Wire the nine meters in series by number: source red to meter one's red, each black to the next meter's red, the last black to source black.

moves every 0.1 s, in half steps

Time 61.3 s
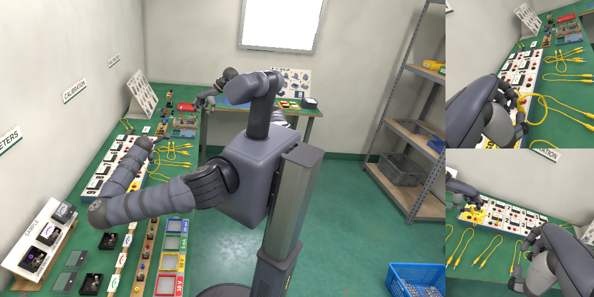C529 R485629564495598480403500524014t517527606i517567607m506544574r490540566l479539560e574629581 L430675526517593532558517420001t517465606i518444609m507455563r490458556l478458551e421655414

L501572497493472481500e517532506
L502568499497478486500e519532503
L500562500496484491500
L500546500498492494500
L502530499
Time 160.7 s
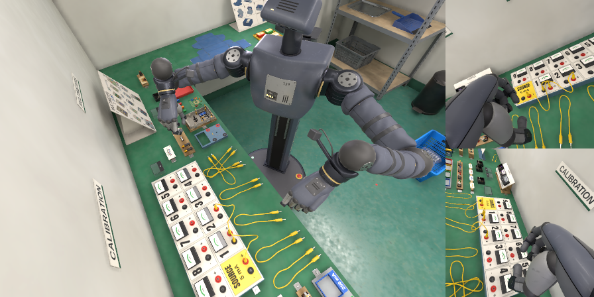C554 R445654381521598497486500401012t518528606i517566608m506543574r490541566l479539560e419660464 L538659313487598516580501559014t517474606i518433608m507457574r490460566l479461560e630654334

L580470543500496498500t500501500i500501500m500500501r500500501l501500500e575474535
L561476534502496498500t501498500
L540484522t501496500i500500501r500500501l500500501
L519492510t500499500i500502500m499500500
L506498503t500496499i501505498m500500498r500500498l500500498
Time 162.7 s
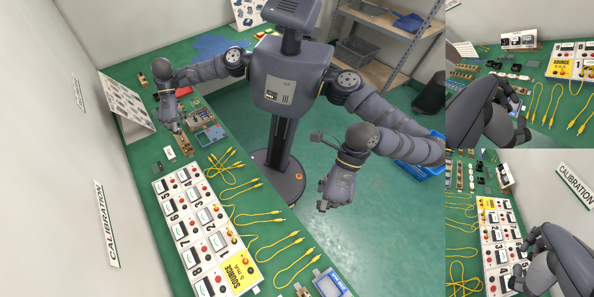C554 R445654381521598497486500401012t518528606i517566608m506543574r490541566l479539560e419660464 L555663311486599509531495595013t517473607i517433608m506457574r490460566l478461560e641651339

L506520482500462496500
L506522482500464496500
L508522483501464494500
L508522483501462494500
L506520482501462494500e481492488
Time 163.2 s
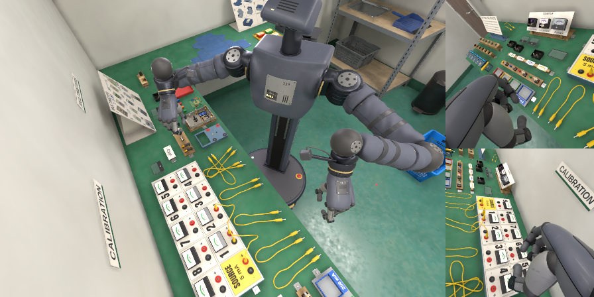C554 R445654381521598497486500401012t518528606i517566608m506543574r490541566l479539560e419660464 L557669306488599505493494600013t517473607i517433608m506457574r490460566l478461560e635653336

L506522482501464494500e481486488
Re500496502 L506520482500464496500e483482488
L506522482500462496500e477484488
L506520480500462496500e475482488
L506522482501464494500e479488490
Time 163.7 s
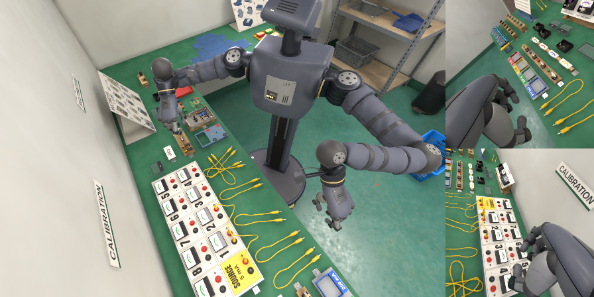C554 R445654381521598497486500401012t518528606i517566608m506543574r490541566l479539560e419660464 L559675302491600503462494592013t517473607i517433608m506457574r490460566l478461560e630649333

L506520482501464494500e481478490
L508524483500462496500e479464490
L508532483500464496500e481472490
L506542482500466496500e479486492
L503566484500470496500e479494492
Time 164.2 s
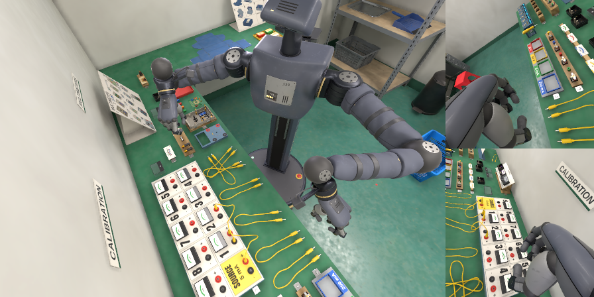C554 R445654381521598497486500401012t518528606i517566608m506543574r490541566l479539560e419659464 L561683296495600500431496572013t517473607i517433608m506457574r490460566l478461560e624643331

L503586486500472496500e479494492
L505600488500474496500e475494492
L503602488500474498500e471504491
L503606488500474498500e468528493
L505606488500474498500e464542493
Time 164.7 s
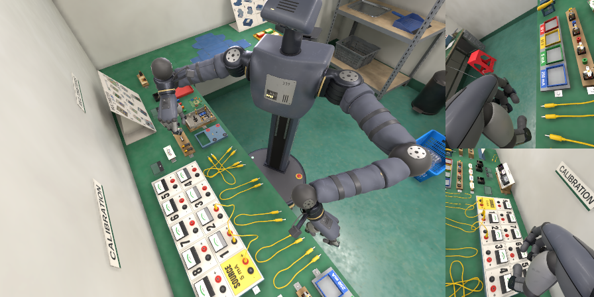C554 R445654381521598497486500401012t518528606i517566608m506543574r490541566l479539560e419659465 L562709293498600500415498553013t517473607i517433608m506457574r490460566l478461560e616645329

L505602488500476498500
L505592488500478498500
L503570492500484498500
L502548496500490498500
L500522498500494500500
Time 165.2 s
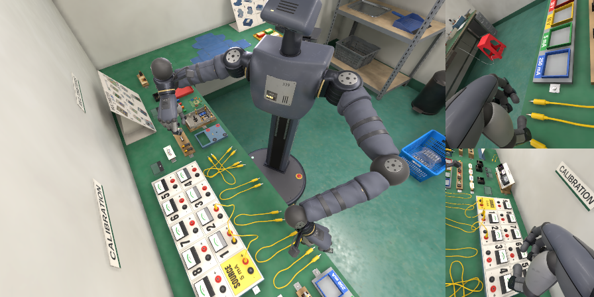C554 R445654381521598497486500401012t518528606i517566608m506543574r490541566l479539560e419659464 L563731290500600500407500537013t517473607i517433608m506457574r490460566l478461560e609655328

hold
hold
L502512500500498500500
L502528500500494500500
L502544502500492498500
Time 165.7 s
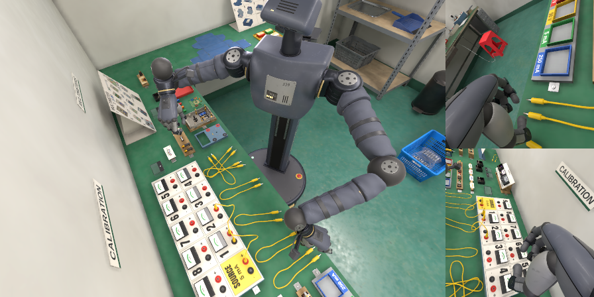C554 R445654381521598497486500401012t518528606i517566608m506543574r490541566l479539560e419659464 L563734290500600500406500534013t517473607i517433608m506457574r490460566l478461560e607658328

L502550502500490500500
L502546502
L502534502500496500500
L502526502e486506501
L500522502e490504501
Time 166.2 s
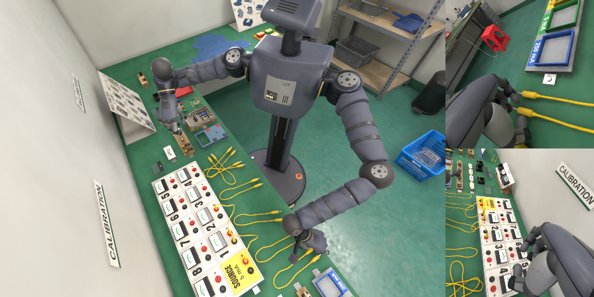C554 R445654381521598497486500401012t518528606i517566608m506543574r490541566l479539560e419659464 L563744290500600500404500529013t517473607i517433608m506457574r490460566l478461560e604663329

L500514500
L500512500
hold
hold
Lt500496500i500504500
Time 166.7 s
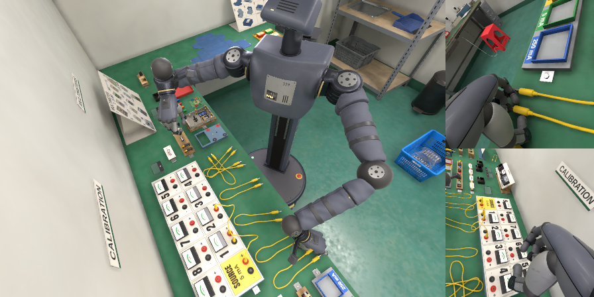C554 R445654381521598497486500401012t518528606i517566608m506543574r490541566l479539560e419659465 L563747290500600500404500529013t517473607i517433608m506457574r490460566l478461560e603664329

Lt500495500i500505500
hold
Li500505500
Li500505500
Lt501500498i501503498
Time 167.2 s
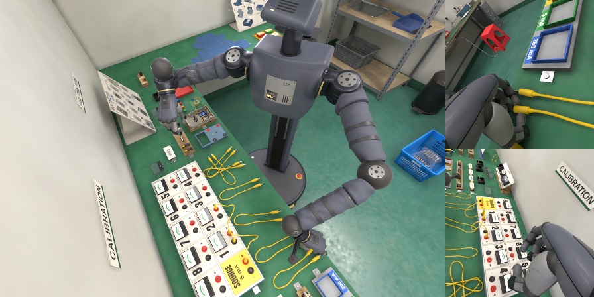C554 R445654381521598497486500401012t518528606i517566608m506543574r490541566l479539560e419659464 L563747290500600500404500529005t517468607i518439608m506457574r490460566l478461560e603664329

Lt501491494i502510494m500500498r500500498l500499498
Lt502483490i503516489m500500497r500500497l501500497
Lt502482490i503516489m500500497l501499497
Lt502482491i503518489m500500497r500500497l501499497
Lt502482491m500500497r500500497
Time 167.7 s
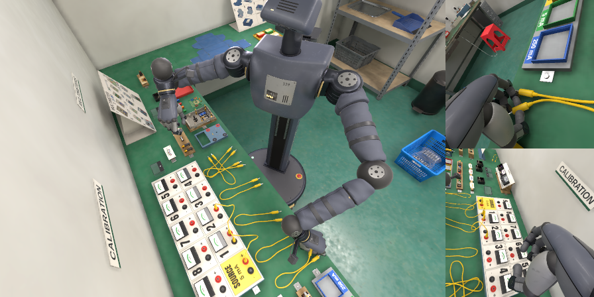C554 R445654381521598497486500401012t518528606i517566608m506543574r490541566l479539560e419659464 L563747290500600500404500529000t518464604i520443606m506457571r490460563l479460557e603664329

Lm500500497l500500498
Li503519487m500500497r500500497l500500498
Lt503482489m500500497l500500498
hold
Lm500500497r500499498l500499498
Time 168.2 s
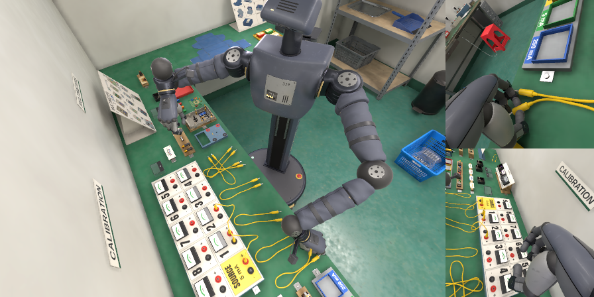C554 R445654381521598497486500401012t518528606i517566608m506543574r490541566l479539560e419659464 L563747290500600500404500529000t518463605i519444607m506457566r490460559l479460553e603664329

hold
hold
Lm500499499r500499498l500499499
hold
hold
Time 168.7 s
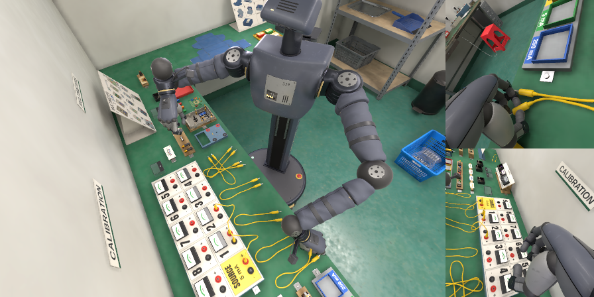C554 R445654381521598497486500401012t518528606i517566608m506543574r490541566l479539560e419659464 L563747290500600500404500529000t519463605i519444607m506456563r490458556l478458551e603664329

L500498500m500499499r499498499
L500494500
L500482500498502500500
L500468500
L500448500498506500500
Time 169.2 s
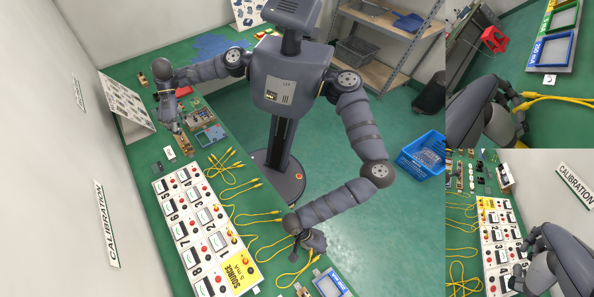C554 R445654381521598497486500401012t518528606i517566608m506543574r490541566l479539560e419659464 L563744290500600499405500530000t519463605i519444607m506455563r490457556l478458551e604662329

L502426502496512500500
L500408502494518501500
L502396502492520501500e540444498
L500392502492520501500e536440499
L500392502492520501500e538448503
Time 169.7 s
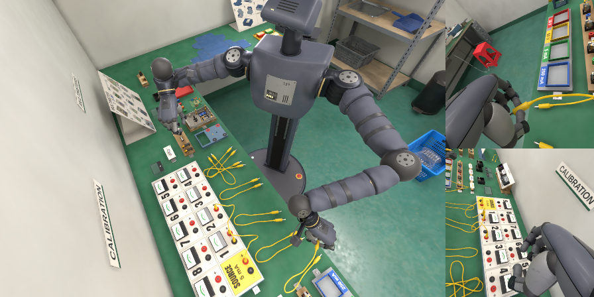C554 R445654381521598497486500401012t518528606i517566608m506543574r490541566l479539560e419659465 L563719291499600493410502544000t519463605i519444607m506455563r490457556l478458551e614649328

L498398504490524501500e534452505
L494404503490526501500
L490412505488530501500
L485416507486532501500
L483420507486534501500
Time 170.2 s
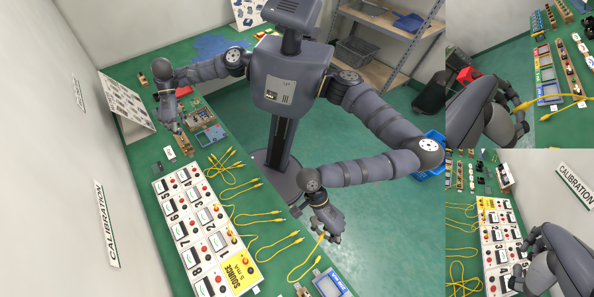C554 R445654381521598497486500401012t518528606i517566608m506543574r490541566l479539560e419659465 L560692292494598482426508567000t519463605i519444607m506455563r490457556l478458551e623639330

L481422506486536501500t501483490i504519486e529464513
L483422509486536503500
L483422509486534503500
L483420507486534503500
L483422507486536501500
